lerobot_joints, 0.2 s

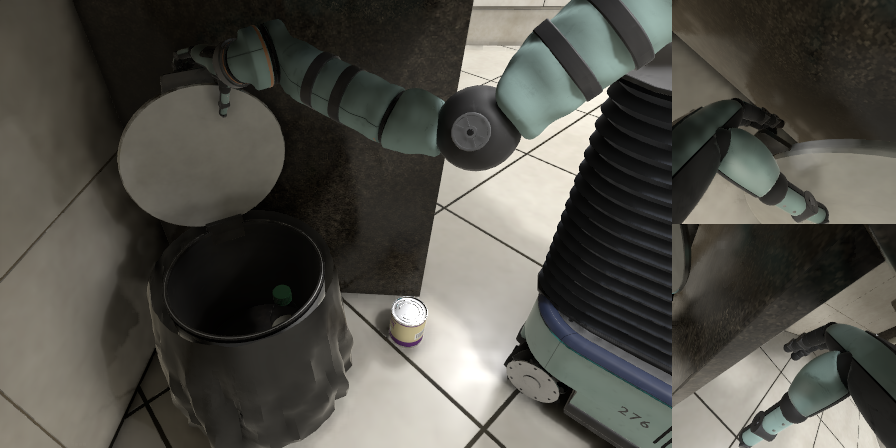R joints 153 31 -107 118 -127 82 -81, 497 57 749, 0 0 -100, 100 0 0, 81, tips 13 -10 103, 18 89 104, 3 90 105. L joints 51 33 17 72 36 -37 5, 779 438 599, 54 6 -84, -83 -10 -55, 81, tips 12 11 103, 18 -89 104, 3 -89 106. Torso joints 25. Camera 156 772 884, 52 -54 -66, -73 -68 -2
{"right_j1.pos": 153.2, "right_j2.pos": 31.2, "right_j3.pos": -106.8, "right_j4.pos": 118.0, "right_j5.pos": -126.9, "right_j6.pos": 82.2, "right_j7.pos": -81.4, "right_grip.pos": 100, "right_thumb_x.pos": 12.6, "right_thumb_y.pos": -10.3, "right_thumb_z.pos": 103.3, "right_index_x.pos": 17.8, "right_index_y.pos": 89.0, "right_index_z.pos": 104.3, "right_middle_x.pos": 3.4, "right_middle_y.pos": 89.6, "right_middle_z.pos": 105.3, "left_j1.pos": 51.2, "left_j2.pos": 32.7, "left_j3.pos": 16.6, "left_j4.pos": 71.7, "left_j5.pos": 36.4, "left_j6.pos": -36.9, "left_j7.pos": 4.7, "left_grip.pos": 100, "left_thumb_x.pos": 12.4, "left_thumb_y.pos": 10.6, "left_thumb_z.pos": 102.9, "left_index_x.pos": 18.1, "left_index_y.pos": -88.9, "left_index_z.pos": 104.2, "left_middle_x.pos": 3.0, "left_middle_y.pos": -89.2, "left_middle_z.pos": 105.7, "t1.pos": 24.6}

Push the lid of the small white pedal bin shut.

{"right_j1.pos": 153.2, "right_j2.pos": 31.2, "right_j3.pos": -106.8, "right_j4.pos": 118.0, "right_j5.pos": -126.9, "right_j6.pos": 82.2, "right_j7.pos": -81.4, "right_grip.pos": 100, "right_thumb_x.pos": 12.6, "right_thumb_y.pos": -10.3, "right_thumb_z.pos": 103.3, "right_index_x.pos": 17.8, "right_index_y.pos": 89.0, "right_index_z.pos": 104.3, "right_middle_x.pos": 3.4, "right_middle_y.pos": 89.6, "right_middle_z.pos": 105.3, "left_j1.pos": 49.0, "left_j2.pos": 33.1, "left_j3.pos": 17.1, "left_j4.pos": 74.1, "left_j5.pos": 37.3, "left_j6.pos": -37.5, "left_j7.pos": 5.0, "left_grip.pos": 100, "left_thumb_x.pos": 12.5, "left_thumb_y.pos": 9.9, "left_thumb_z.pos": 103.2, "left_index_x.pos": 18.0, "left_index_y.pos": -89.2, "left_index_z.pos": 104.7, "left_middle_x.pos": 3.1, "left_middle_y.pos": -88.6, "left_middle_z.pos": 105.0, "t1.pos": 24.6}
